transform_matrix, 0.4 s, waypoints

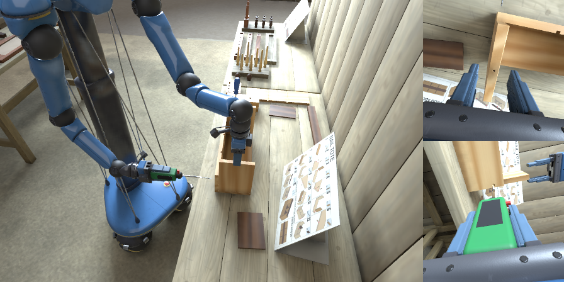R 417 -75 85, 85 53 0, 0 0 100, 46. L 659 78 226, 0 0 -100, -53 84 0, 45. Base. Camera 1033 -523 993, -46 55 -69, 77 64 -1
right matrix: -0.531 0.001 0.847 0.417 0.847 0.003 0.531 -0.075 -0.002 1.000 -0.002 0.085; gripper: 0.046
left matrix: -0.845 -0.535 0.003 0.659 -0.535 0.845 0.002 0.078 -0.004 0.000 -1.000 0.226; gripper: 0.045
base: 0.000 0.000 0.000

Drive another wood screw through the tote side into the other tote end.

right matrix: -0.532 -0.001 0.847 0.424 0.847 0.001 0.532 -0.069 -0.001 1.000 0.000 0.087; gripper: 0.036
left matrix: -0.845 -0.535 -0.003 0.659 -0.535 0.845 -0.003 0.078 0.004 -0.001 -1.000 0.181
